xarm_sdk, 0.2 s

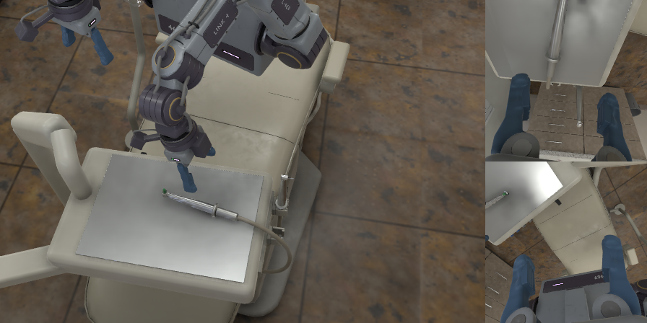R 366 -38 1201, 0 0 -100, 0 -100 0, 72. L 390 198 1025, -4 28 -96, -99 -17 0, 72. Base. Camera 780 551 1880, -44 -29 -85, -52 85 -2
right.set_servo_cartesian([365.7, -38.4, 1201.2, -180.0, 0.0, 0.0])
right.set_gripper_position(850)
left.set_servo_cartesian([390.1, 197.8, 1025.1, -179.8, 16.2, -80.1])
left.set_gripper_position(848)
base.move(0.0, 0.0, 0.0)

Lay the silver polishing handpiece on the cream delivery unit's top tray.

finish()
